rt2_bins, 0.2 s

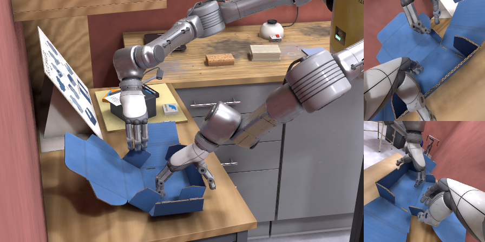R 729 -46 93, 2 -2 -100, 13 99 -2, 27, tips 15 30 134, 25 73 135, 7 73 135, -11 73 132. L 635 107 21, -9 3 -100, -97 23 9, 104, tips 8 18 129, 25 -120 130, 7 -116 132, -11 -122 127. Base. Camera 985 1333 911, -23 -85 -47, -96 27 -1

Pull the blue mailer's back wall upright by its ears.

0 129 129 114 128 128 128 192 128 126 129 128 128 129 128 126 128 128 127 128 128 128 128 128 128 128 0 128 128 128 128 128 128 128 127 128 128 128 128 128 128 128
